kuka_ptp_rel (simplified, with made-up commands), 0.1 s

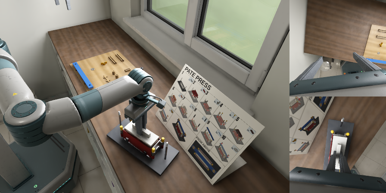R joints 87 104 -89 94 -90 88 -102, 327 -759 108, 0 -1 -100, -100 -3 0, 13. L joints 109 37 -94 81 104 -99 45, 676 256 292, 0 0 -100, 0 -100 0, 128. Torso joints 660. Base. Camera -72 -1119 795, 56 48 -68, 65 -76 0

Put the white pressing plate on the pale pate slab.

R: PTP_REL {A1 -0.01, A2 0.02, A3 0.01, A4 0.15, A5 0.00, A6 0.00, A7 0.13}
R: GRIP(0.0)
